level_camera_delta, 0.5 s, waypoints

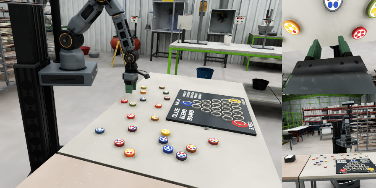R -43 413 1180, 0 100 0, -31 0 -95, 51. Base. Camera 464, 1 35 94, 100 -4 0

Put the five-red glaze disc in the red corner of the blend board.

R492500480
